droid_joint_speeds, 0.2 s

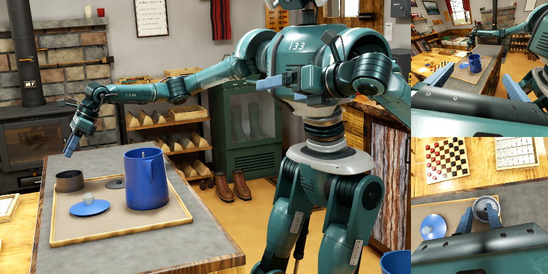R joints 60 42 -47 64 -130 68 20, 672 -399 133, 54 -7 -84, -12 -99 0, 31. L joints -3 59 34 115 -44 82 -67, 349 291 360, 23 -95 -21, -93 -16 -32, 110. Torso joints 463. Base. Camera 956 1094 525, -45 -86 -25, -88 48 -7

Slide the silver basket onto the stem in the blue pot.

[-0.09, -0.12, -0.03, -0.38, 0.01, -0.33, -0.19, 0.71, 0.00, 0.00, 0.01, 0.00, 0.00, 0.01, 0.00, 0.00, 0.000, 0.000, 0.000, 0.00]
